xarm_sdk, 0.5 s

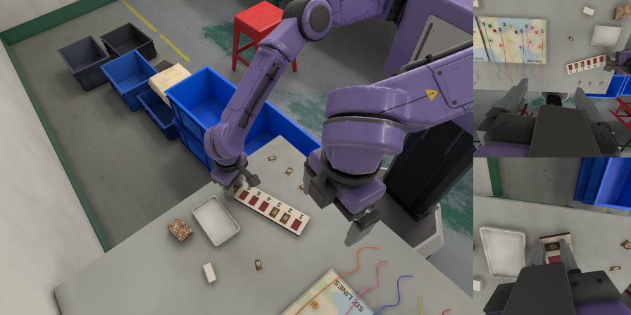R 645 -136 22, 0 0 -100, -90 -44 0, 31. L 585 147 310, 0 0 -100, 0 -100 0, 94. Camera 785 286 770, -21 -55 -81, -87 48 -10
right.set_servo_cartesian([645.3, -136.3, 22.0, -179.8, 0.0, -63.8])
right.set_gripper_position(277)
left.set_servo_cartesian([584.6, 147.3, 310.0, 180.0, 0.0, 0.0])
left.set_gripper_position(850)

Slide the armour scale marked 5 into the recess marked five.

right.set_servo_cartesian([642.8, -136.9, 19.8, -179.9, 0.1, -63.8])
right.set_gripper_position(224)
left.set_servo_cartesian([584.9, 147.3, 309.8, 180.0, 0.0, 0.0])
